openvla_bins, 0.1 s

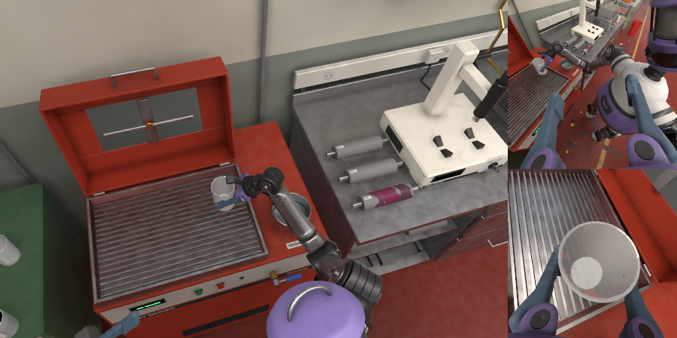R -106 84 1329, -75 22 62, 21 -81 55, 81. L -179 290 672, 69 -18 70, 72 26 -64, 100. Camera 1314, 2 -56 -83

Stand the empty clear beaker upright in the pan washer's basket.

116 139 129 129 126 124 191 128 128 128 128 128 128 255
